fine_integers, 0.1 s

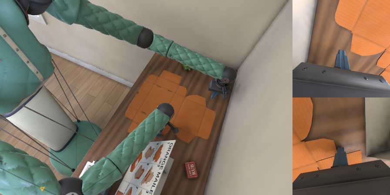R 675 207 875, 0 -18 -98, 2 -98 18, 0. L 880 581 907, 0 -1 -100, -98 -19 0, 0. Base. Camera 748 -140 1801, -22 48 -85, 88 46 3
67464,20658,87459,29618,251,-32,0,87987,58130,90726,24216,-19965,76,0,0,0,0

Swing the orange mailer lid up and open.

67377,22184,87221,29625,253,-12,32,87964,58106,90759,24215,-19962,67,0,-2,4,-1
